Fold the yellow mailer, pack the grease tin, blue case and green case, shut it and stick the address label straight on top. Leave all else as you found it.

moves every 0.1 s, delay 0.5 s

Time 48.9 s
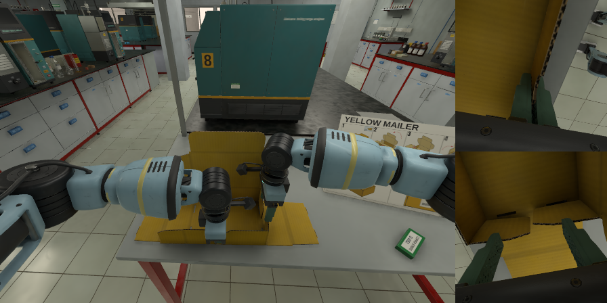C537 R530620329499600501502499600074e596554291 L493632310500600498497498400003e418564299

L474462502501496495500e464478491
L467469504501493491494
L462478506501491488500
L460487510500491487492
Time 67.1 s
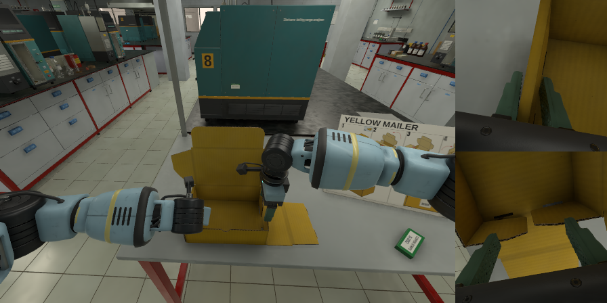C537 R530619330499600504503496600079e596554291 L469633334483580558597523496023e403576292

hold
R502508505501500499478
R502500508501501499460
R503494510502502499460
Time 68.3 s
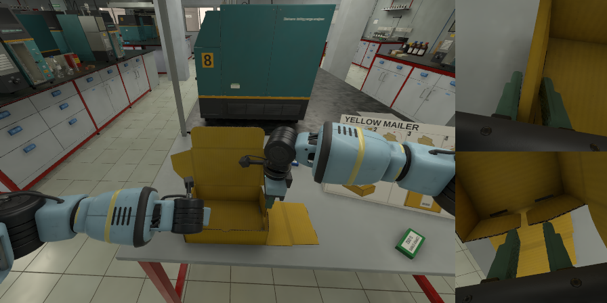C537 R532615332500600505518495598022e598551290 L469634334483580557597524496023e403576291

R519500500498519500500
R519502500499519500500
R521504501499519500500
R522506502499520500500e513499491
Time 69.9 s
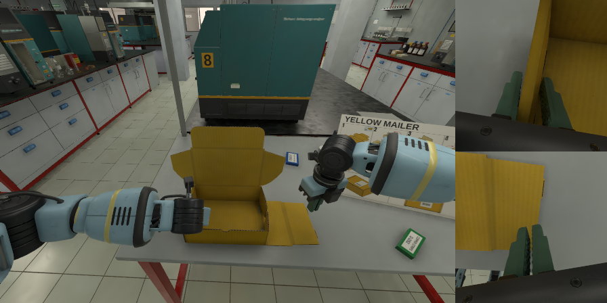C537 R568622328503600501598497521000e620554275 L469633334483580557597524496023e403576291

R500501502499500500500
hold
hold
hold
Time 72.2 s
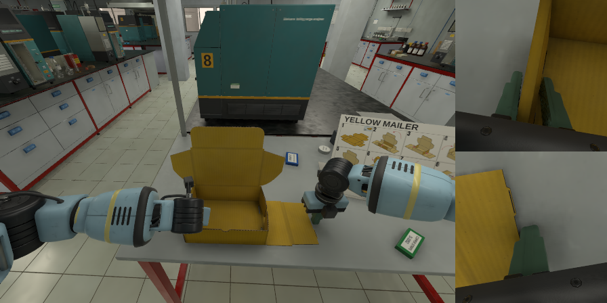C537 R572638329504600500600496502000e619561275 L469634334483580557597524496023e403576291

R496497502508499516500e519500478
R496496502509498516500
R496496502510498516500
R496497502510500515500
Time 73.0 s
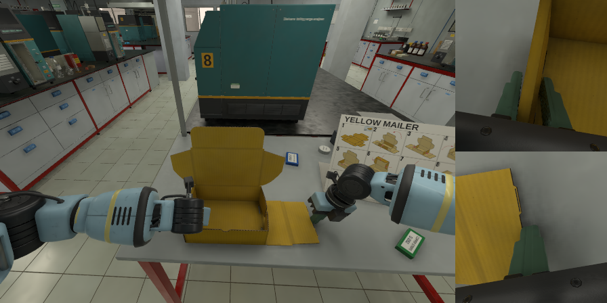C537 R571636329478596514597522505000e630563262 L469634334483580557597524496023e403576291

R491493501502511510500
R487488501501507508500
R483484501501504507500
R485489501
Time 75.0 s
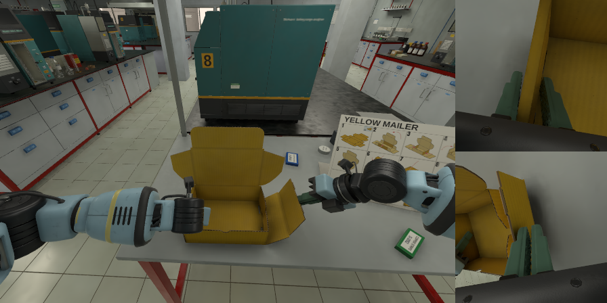C537 R549610329453581536586551496015e631558261 L469634334483580557597524496023e403576291

R487500502498500481500
R484501502499500482500
R480505503499500489500
R478512504
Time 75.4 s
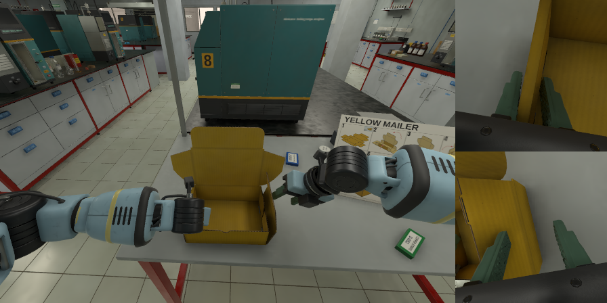C537 R539610330476590536596528496067e619554276 L469634334483580557597524496023e403576291

R484519505500500498500
R491525505501499496488
R497527506504499492500e484508508
R502527507508499490474e484507507
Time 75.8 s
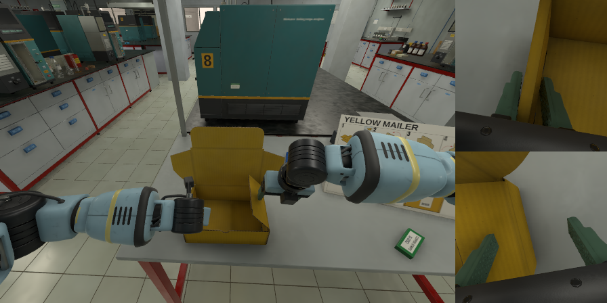C537 R534610330501594534600501495085e604550287 L469634334483580557597524496023e403576291

R505522507512499490500
R509518507514499490475
R508515505512498490500
R506513503508498490500
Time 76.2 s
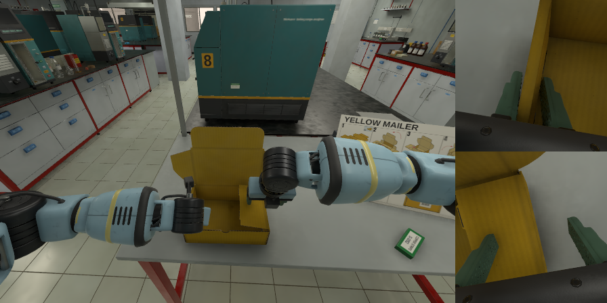C537 R528617331506593536600495496074e597554291 L469634334483580557597524496023e403576291

R507518501
R508524501500501497500
R509521501
hold
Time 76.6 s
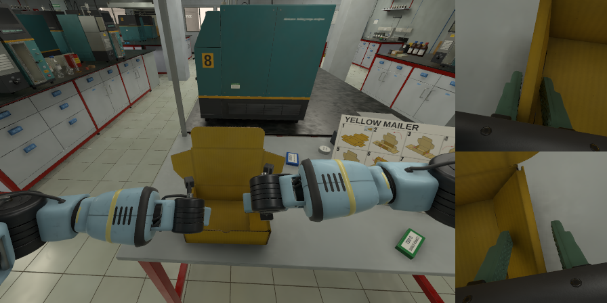C537 R530625333518584552598481496035e592557293 L469634334483580557597524496023e404576291

hold
R511511502497501496497
hold
hold
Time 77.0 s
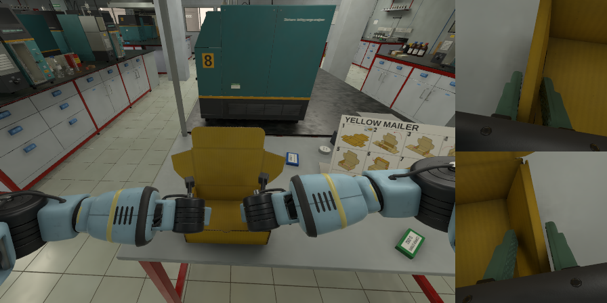C537 R529629333520579558597477496035e590560293 L470634334483580557597523496023e404576292

hold
R511510502498502496495
hold
R510509502498503495495
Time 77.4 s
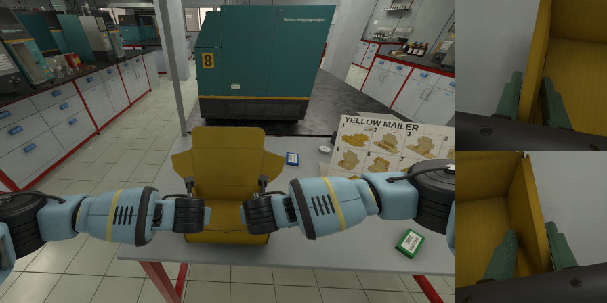C537 R529629334520579558597477497035e590560293 L469634334483580557597523496023e404576292

R510508502
R510507502498502496495
hold
R508508502498502496495
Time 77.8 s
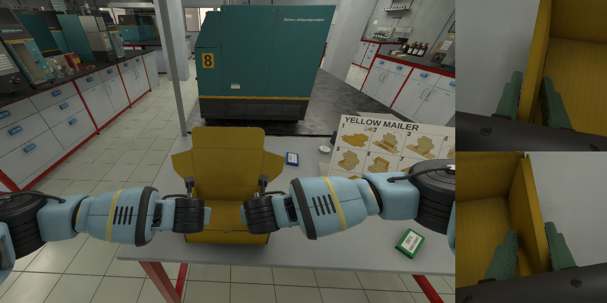C537 R529629333519579558598478497033e590560293 L469634334483580557597523496023e404576291

R508508502
R508508502498502496495
hold
R505508502498501497495
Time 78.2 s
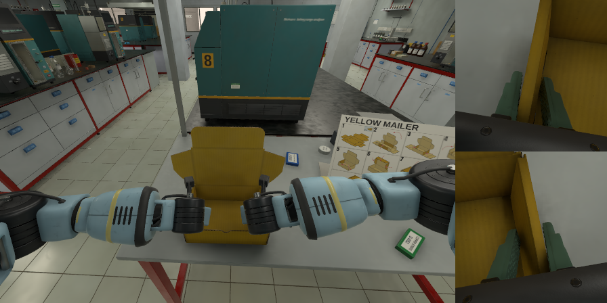C537 R529629333520579558597478497028e591560293 L469634334483580557597523496023e404576291

Re497499501
R505507502499501498495
hold
R505507502499502497495
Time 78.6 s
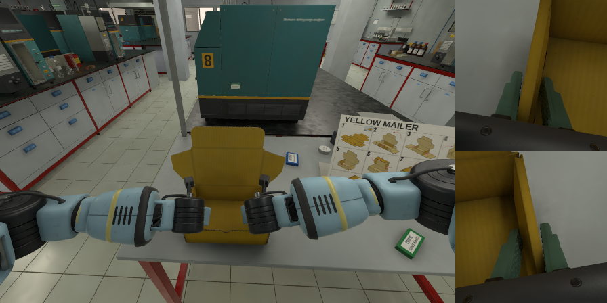C537 R530630333521579558597477496022e590560293 L469634334483580557597523496023e404576291

hold
hold
R505510502499502497507
R505514502
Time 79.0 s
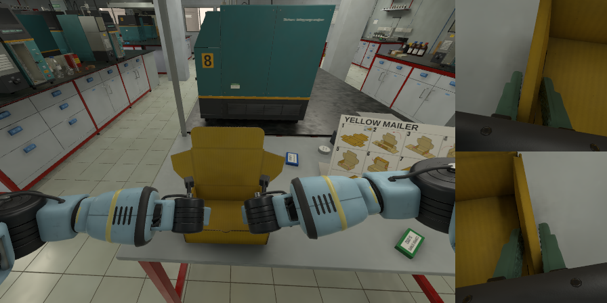C537 R530630333521579558597477497020e591560293 L469634334483580557597523496023e404576291

R505517502
R505520502498501496507
R505522502498502496500
R504521501499502497507
R504520501
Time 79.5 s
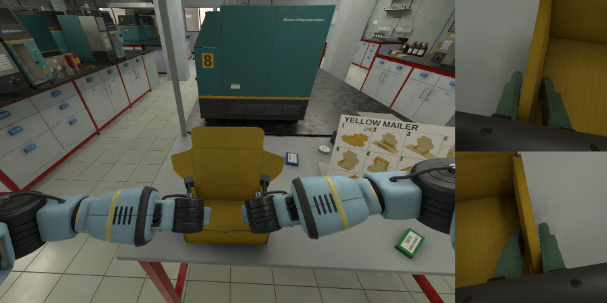C537 R530630334521579558597477496020e591560293 L469634335483580557597523496023e404576292

R504519502499502496507
R504518502
hold
hold
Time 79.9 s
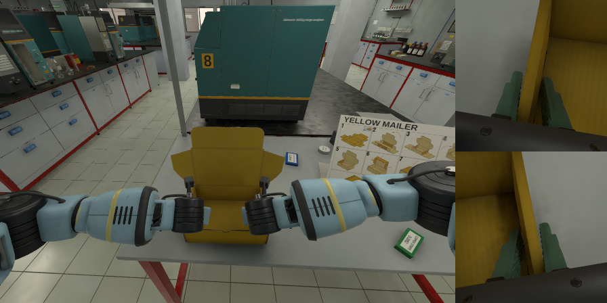C537 R530632334520580557597477497022e590561293 L469634335483580557597523496023e404576292

hold
hold
R504511502500502497505 L496511502501500503504
R504506502500502497516 L496506502501500503515
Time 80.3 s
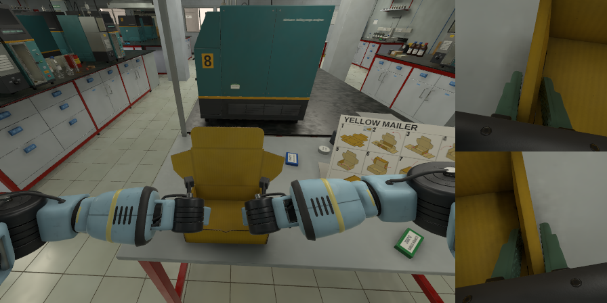C537 R530633334521580556597477497022e590562293 L469634335483580557597523496023e404576292

R504501503 L496501503
R503494502501501497522e496492502 L497494502502500503517e502493503
R499480495501501497500 L501482494e501488504
R493470484 L507470483
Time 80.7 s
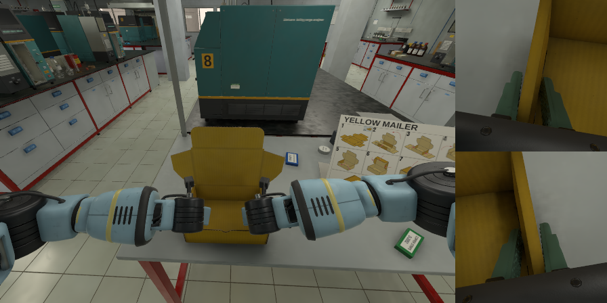C537 R530633333521580556597477497022e590562293 L469634334483580557597523496023e403576291

R488468474 L511468473500500500500
R487471470 L511471469
R495468477e497482501 L503468477e502485504
R508466486e510478496 L493463487499500500507e492468503
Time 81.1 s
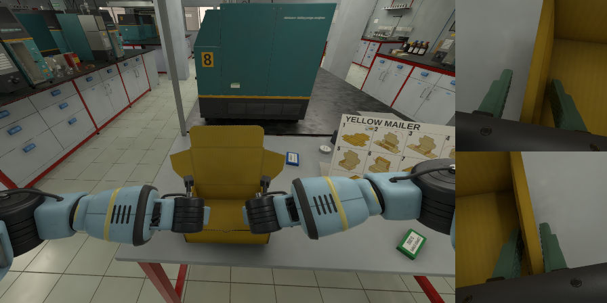C537 R531628331522580556597476496028e590558292 L469629332481579558596526496045e404573291

R527477489496501502500e531484488 L482460496498503498500e476463495
R542492488493501504504e548493479 L475460501497506497508e462469485
R548499488492501504500e555497471 L472460503496507496500e458475478
R548498489492501504500e553497466 L472458503496508496507
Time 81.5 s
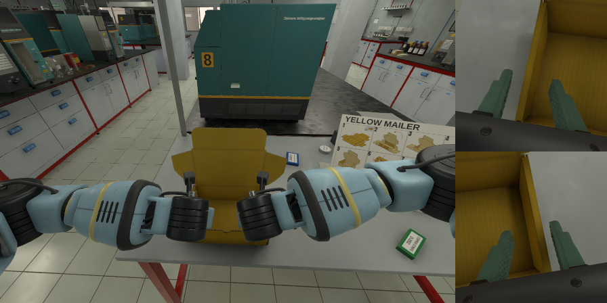C537 R526613321523579557597475496044e588551293 L472615321481579558597526496045e405568293

R548499488492501504500e551499461 L471459503496508496500
R548499488492501504504e550500456 L471460503496508495507
R549499488492501505500e544500452 L472459504496507495500
R549499488492501505500e540501449 L472459504496507496508
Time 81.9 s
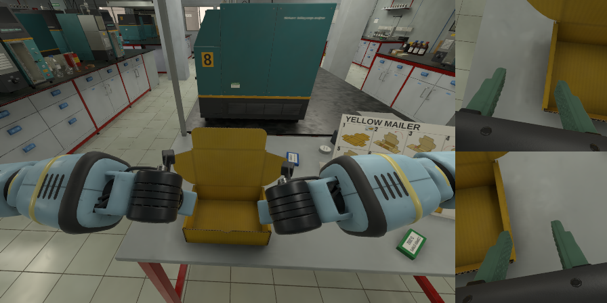C537 R542606316520584550598478497048e607546284 L462596321489582557597522488060e391554288

R548499488492501504500e534503449 L472459503497508496500
R548498488492501504504e528504449 L472458503497508496507
R548498488492501504500e523504450 L471459503496507496500
R549499488493501504500 L472460504496507496507
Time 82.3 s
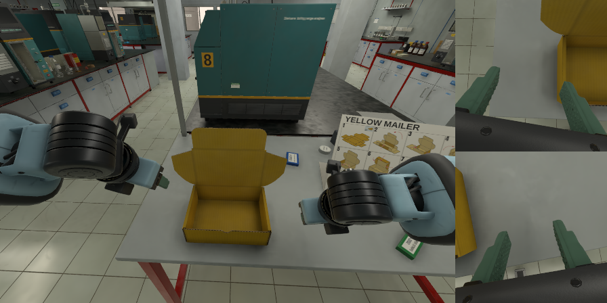C537 R563605310515591540599485498052e628545265 L450578323501585552596514476074e376546275

R549498488493501504500 L472458504497508496500
R548498488492501504503 L474462503497508496500
R548498488492501504500 L484477502
R545499489493501504500 L494493501499501499500
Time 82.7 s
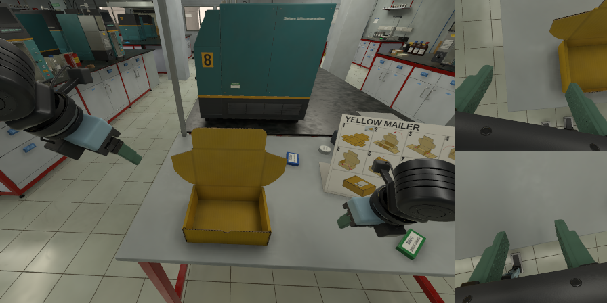C537 R584604305509595529600492498056e641547242 L437559324512587547593507464089e368541265

R528500493495501502500
R510500498498500500500
L500502501
hold
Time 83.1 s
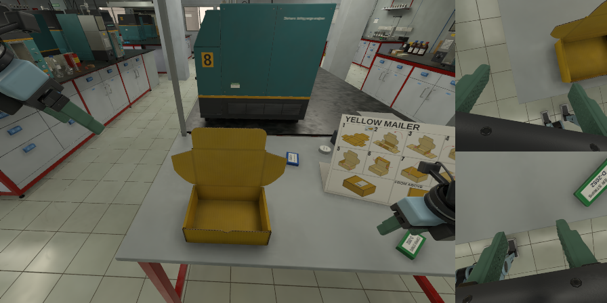C537 R605603299502598518600498497059e645550224 L427544325521588542589500455096e366538261

hold
hold
R500501499
R500500498 L500501501
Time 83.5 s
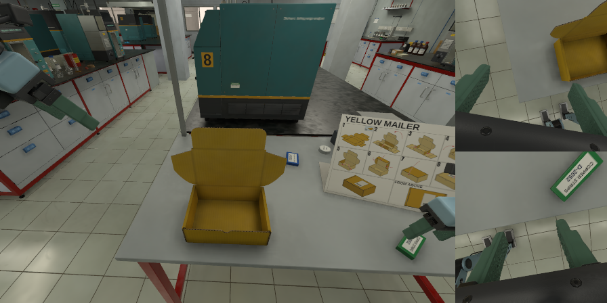C537 R612603298500599514600500497059e646550220 L427544325522588542589500455096e366538261

hold
L501501500
hold
hold
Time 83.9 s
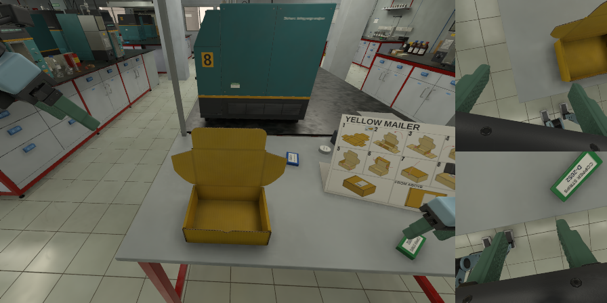C537 R612603298500599514600500497059e645550220 L427544325521588542589500455096e366538261

B501499499
B502497496
B505494491
B509490485
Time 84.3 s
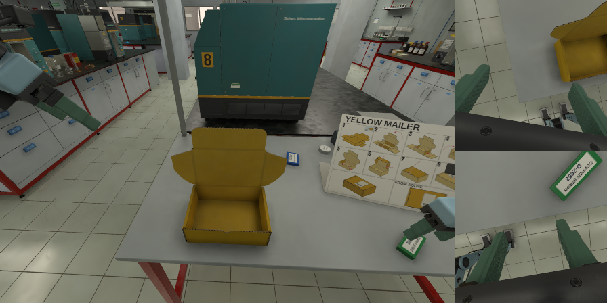C537 R612603297500599514600500497059e646550220 L427544325521588542589500455096e366538262

B512485480
B515482476
B518479471
B520476467
B522472463
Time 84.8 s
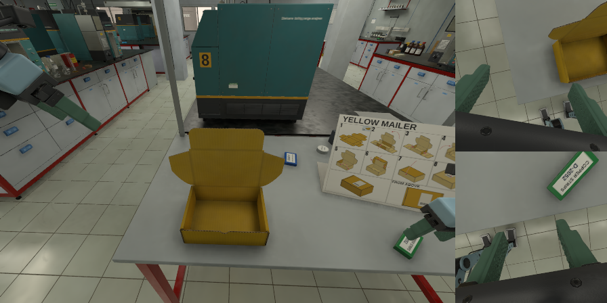C537 R612602297501599514600500497059e647550220 L428544326522588542589500455096e368538264

B524470459
B525467456
B527465453
B529463451
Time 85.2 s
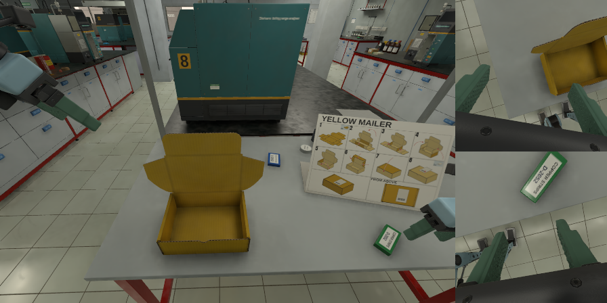C537 R612602297500599514600500497059e647550219 L427544325521588542589500455096e369538265

B530462449
B530461448
B531461446
B531460446
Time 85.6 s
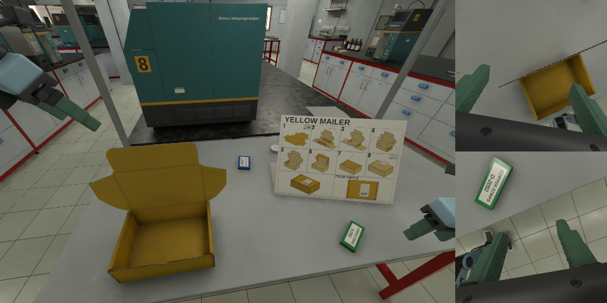C537 R612603297500599514600500497059e648550219 L427544325521588542589500455096e370538266

B531460446
B531460447
B530461447
B529462449
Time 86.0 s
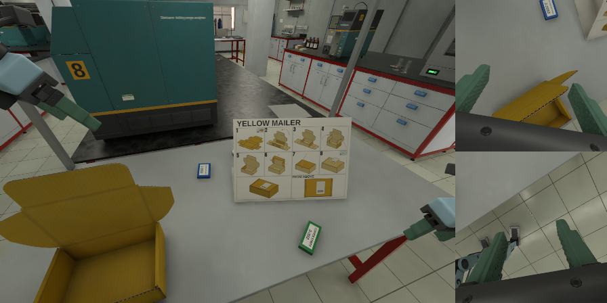C537 R612603297500599514600500497059e648550218 L427544325521588541589500455096e370538266

B528464451
B527466454
B526468457
B524470460
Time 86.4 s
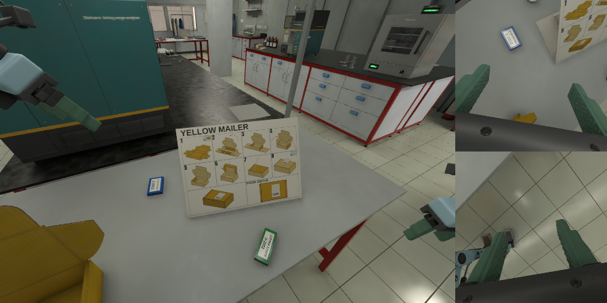C537 R612603297500599514600500497059e648550218 L427544325521588541589500455096e370538266

B521473464
B519477468
B517480472
B514483476
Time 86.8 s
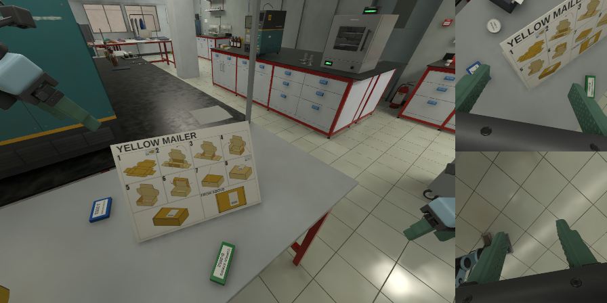C537 R612603297500599514600500497059e647550219 L427544325521588541589500455096e369538265

B511487481
B508490487
B505494492
hold
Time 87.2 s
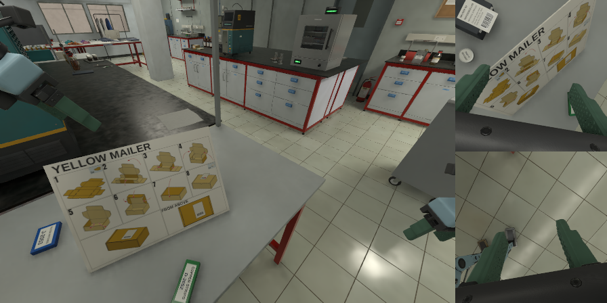C537 R612603297500599514600500497059e646550219 L427544325521588541589500455096e368538264

hold
hold
hold
hold
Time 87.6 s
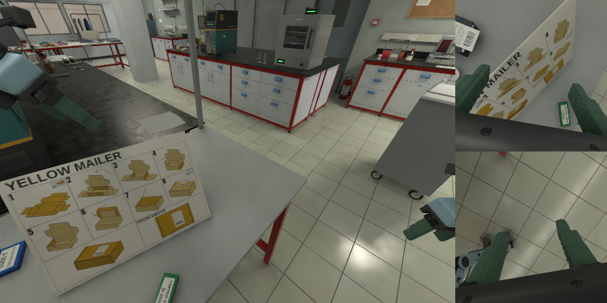C537 R612603297500599514600500497059e645550220 L427544325521588541589500455096e366538262

L478500498500503500500
L454501496500506500500
L443503494500507500500
L445505495499507501500
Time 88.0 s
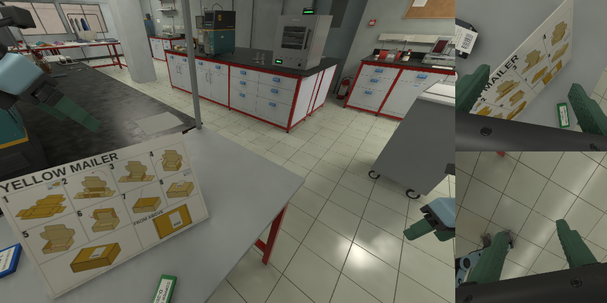C537 R612603297500599514600500497059e646550220 L427544326521588542589500455096e367538262

L448507497499507501500
L449510498499508501500
L447512499500508501500
L447514500500508501500
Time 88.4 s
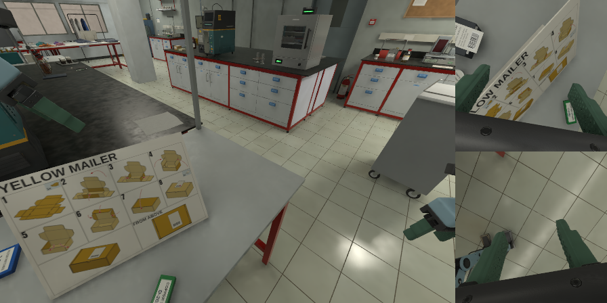C537 R612603297500599514600500497059e645550220 L415544324524588540586500450096e361541253

L449518504499509501500
L452521508499510502500e499499500
L456526516500510502500e503500509
L461529521500509501500e506503519
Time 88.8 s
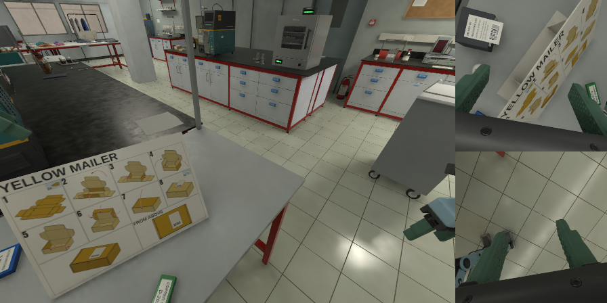C537 R612603297500599514600500497059e645550220 L392548323527589536580500440096e357545243

L468537523499508501500e508506521
L474543523500505502500e506505519
L479547520500504502500
L484549515500504501500
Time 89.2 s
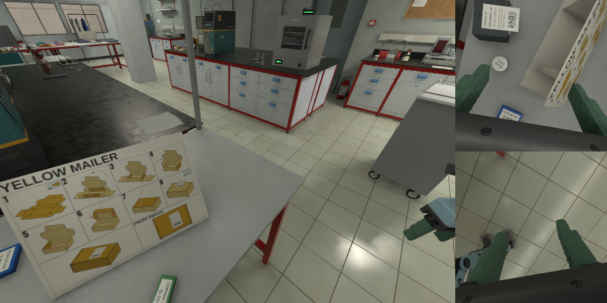C537 R612603297500599514600500497059e646550220 L370556326531590531570500429096e357545243

L491551509500503501500
L498554505
L504553503
L509553504
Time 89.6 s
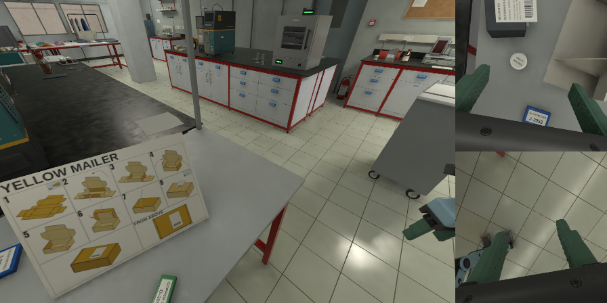C537 R612603297500599514600500497059e646550220 L356573335534590526562499422096e360548251

L514552503
L516547501
L511528500
L504509500
